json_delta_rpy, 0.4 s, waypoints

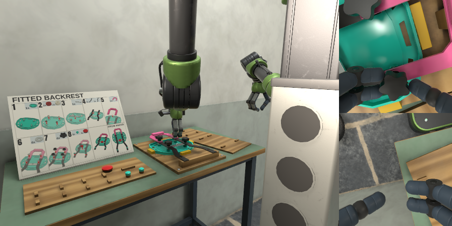R 307 -426 167, 0 0 -100, 15 99 0, 23, tips 0 -20 129, 12 20 131, -12 20 131. L 512 -83 49, -1 1 -100, 90 -43 -1, 28, tips 0 24 130, 12 -21 130, -12 -21 130. Base. Camera -286 511 355, 81 -56 -19, -57 -82 0

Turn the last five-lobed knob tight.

{"right": {"position": {"x": 0.3, "y": 0.1, "z": 0.0}, "grip": 0.18, "thumb": {"thumb_x": 0.0, "thumb_y": 0.1, "thumb_z": -0.1}, "index": {"index_x": 0.0, "index_y": -0.7, "index_z": 0.0}, "middle": {"middle_x": 0.0, "middle_y": -0.7, "middle_z": 0.0}}, "left": {"position": {"x": -0.1, "y": 0.8, "z": 0.0}, "rotation": {"roll": 0.0, "pitch": -0.4, "yaw": 37.6}, "grip": 0.28, "thumb": {"thumb_x": 0.0, "thumb_y": 2.8, "thumb_z": 0.0}, "index": {"index_x": 0.0, "index_y": -4.5, "index_z": 0.1}, "middle": {"middle_x": 0.0, "middle_y": -4.5, "middle_z": 0.0}}, "base": {"forward": 0.1, "left": 0.2, "turn_left": 0.0}}
